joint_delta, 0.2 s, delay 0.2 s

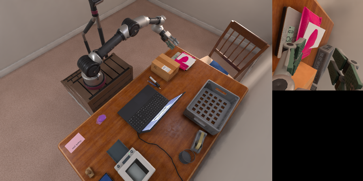R joints -86 68 45 110 -74 18, 510 684 140, 91 7 -41, 41 3 91, 60. Camera 998 -352 1118, -36 37 -86, 72 69 0

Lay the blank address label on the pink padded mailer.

R505477507539509469520
